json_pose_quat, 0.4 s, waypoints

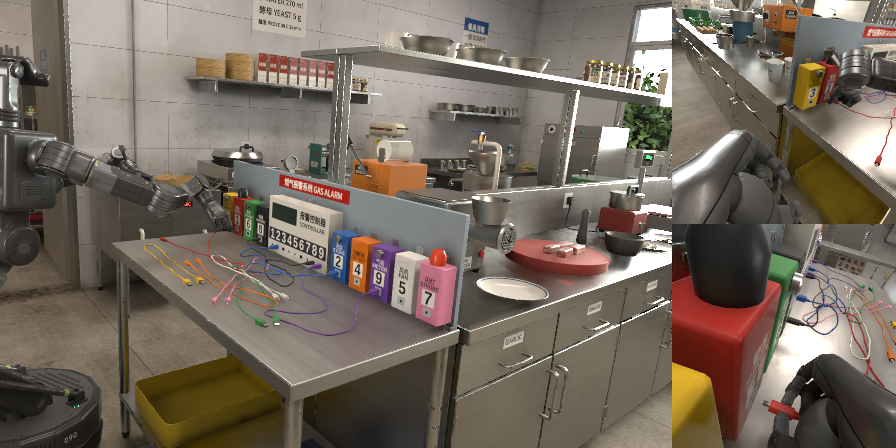R 581 -454 34, 33 -19 -92, -49 -87 0, 1, tips 19 35 106, 19 56 107, 6 45 63, -10 43 56, -22 42 51. L 576 -18 134, -47 -47 -74, -71 70 0, 13, tips 15 -27 124, 15 -66 125, 6 -44 74, -10 -41 66, -21 -39 59. Base. Camera -1034 -1684 526, 88 42 -21, 44 -90 6
{"right": {"position": [0.581, -0.454, 0.034], "rotation": [0.051, 0.949, -0.247, 0.189], "gripper": 0.001, "thumb": [0.019, 0.035, 0.106], "index": [0.019, 0.056, 0.107], "middle": [0.006, 0.045, 0.063], "ring": [-0.010, 0.043, 0.056], "little": [-0.022, 0.042, 0.051]}, "left": {"position": [0.576, -0.018, 0.134], "rotation": [0.331, 0.359, -0.862, 0.137], "gripper": 0.013, "thumb": [0.015, -0.027, 0.124], "index": [0.015, -0.066, 0.125], "middle": [0.006, -0.044, 0.074], "ring": [-0.010, -0.041, 0.066], "little": [-0.021, -0.039, 0.059]}, "base": [0.000, 0.000, 0.000]}

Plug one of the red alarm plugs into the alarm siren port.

{"right": {"position": [0.587, -0.458, 0.035], "rotation": [0.052, 0.949, -0.246, 0.190], "gripper": 0.000, "thumb": [0.020, 0.044, 0.102], "index": [0.020, 0.048, 0.103], "middle": [0.006, 0.045, 0.062], "ring": [-0.010, 0.044, 0.056], "little": [-0.021, 0.041, 0.051]}, "left": {"position": [0.575, -0.017, 0.134], "index": [0.015, -0.067, 0.125], "middle": [0.006, -0.043, 0.074], "little": [-0.021, -0.039, 0.060]}}
